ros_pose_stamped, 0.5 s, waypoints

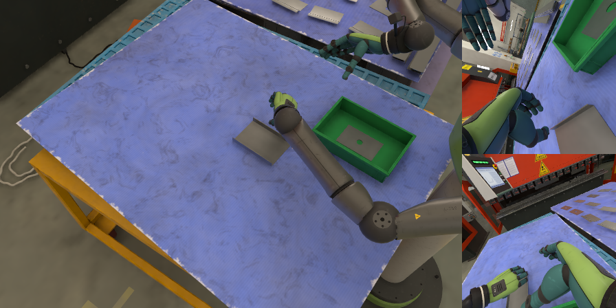R 475 -197 1210, 68 43 -59, 48 -88 -8, 96, tips 15 -12 123, 21 106 124, 4 106 125, -13 107 122, -28 104 102. L 626 -140 1031, 41 -32 -85, 43 89 -13, 32, tips 15 -23 124, 21 -70 125, 4 -70 125, -12 -71 122, -27 -73 109. Camera 688 665 1995, 6 -56 -83, -100 -9 -1
right_pose: {position: {x: 0.4752, y: -0.1968, z: 1.2095}, orientation: {x: -0.869, y: -0.202, z: -0.427, w: 0.145}}
right_gripper: {position: 0.0960}
right_thumb: {thumb_x: 0.0149, thumb_y: -0.0120, thumb_z: 0.1231}
right_index: {index_x: 0.0211, index_y: 0.1056, index_z: 0.1242}
right_middle: {middle_x: 0.0039, middle_y: 0.1063, middle_z: 0.1253}
right_ring: {ring_x: -0.0126, ring_y: 0.1067, ring_z: 0.1216}
right_little: {little_x: -0.0282, little_y: 0.1043, little_z: 0.1022}
left_pose: {position: {x: 0.6255, y: -0.1396, z: 1.0307}, orientation: {x: 0.199, y: 0.942, z: -0.119, w: 0.244}}
left_gripper: {position: 0.0317}
left_thumb: {thumb_x: 0.0151, thumb_y: -0.0235, thumb_z: 0.1243}
left_index: {index_x: 0.0210, index_y: -0.0700, index_z: 0.1254}
left_middle: {middle_x: 0.0041, middle_y: -0.0703, middle_z: 0.1249}
left_ring: {ring_x: -0.0125, ring_y: -0.0709, ring_z: 0.1216}
left_little: {little_x: -0.0274, little_y: -0.0734, little_z: 0.1094}

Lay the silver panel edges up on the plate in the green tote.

right_pose: {position: {x: 0.4751, y: -0.1966, z: 1.2096}, orientation: {x: -0.869, y: -0.202, z: -0.427, w: 0.146}}
left_pose: {position: {x: 0.6216, y: -0.1410, z: 0.9910}, orientation: {x: 0.288, y: 0.922, z: -0.082, w: 0.244}}
left_gripper: {position: 0.0316}
left_thumb: {thumb_x: 0.0152, thumb_y: -0.0228, thumb_z: 0.1245}
left_index: {index_x: 0.0210, index_y: -0.0704, index_z: 0.1247}
left_middle: {middle_x: 0.0041, middle_y: -0.0697, middle_z: 0.1254}
left_ring: {ring_x: -0.0125, ring_y: -0.0708, ring_z: 0.1217}
left_little: {little_x: -0.0273, little_y: -0.0724, little_z: 0.1093}
